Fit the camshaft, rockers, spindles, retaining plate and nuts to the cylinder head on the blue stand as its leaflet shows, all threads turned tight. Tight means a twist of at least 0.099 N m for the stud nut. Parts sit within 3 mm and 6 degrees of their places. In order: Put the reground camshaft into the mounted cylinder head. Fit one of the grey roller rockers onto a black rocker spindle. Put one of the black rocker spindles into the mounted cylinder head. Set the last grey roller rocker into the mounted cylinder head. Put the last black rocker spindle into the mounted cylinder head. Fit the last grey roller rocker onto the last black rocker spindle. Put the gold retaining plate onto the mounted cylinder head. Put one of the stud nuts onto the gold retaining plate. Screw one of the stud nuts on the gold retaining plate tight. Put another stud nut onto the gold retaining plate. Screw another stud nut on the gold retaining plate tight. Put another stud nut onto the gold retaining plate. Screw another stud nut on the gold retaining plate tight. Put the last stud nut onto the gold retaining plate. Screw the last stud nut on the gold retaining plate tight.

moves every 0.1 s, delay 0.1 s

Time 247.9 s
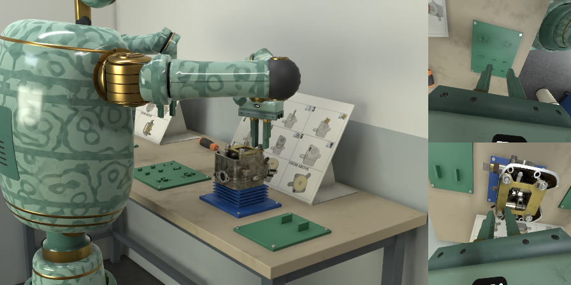C515 R531605653500600501406500534021e535545581 L465595706500600500419500441030e410551753

R500499500499448499500
R500499500500448500500
R500500500500447500500
R500499499500448500500
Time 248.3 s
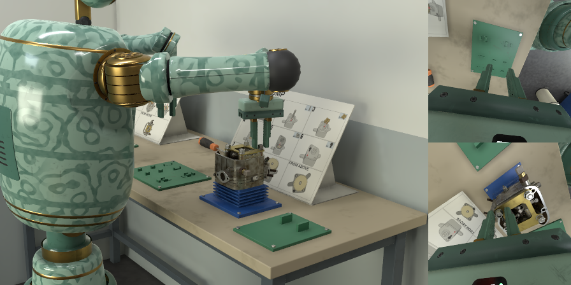C515 R532605653500600500410500456021e534541582 L465595706500600500419500441030e410551753

R499499499500448500500
R500499500500447499500
R499500500499447499500
R499499500499450499500
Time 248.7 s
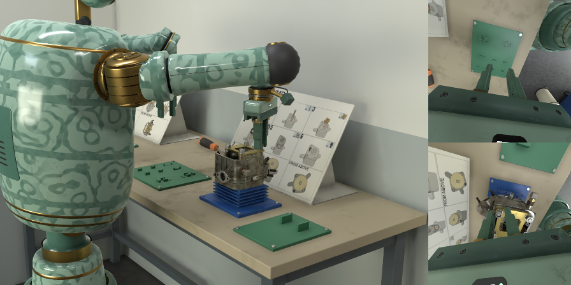C515 R532605653500600501469501405021e534537582 L465595706500600500419500441030e410551753

R499499500499460500500
R500499500500472500500
R500500499500485500500
R500500499
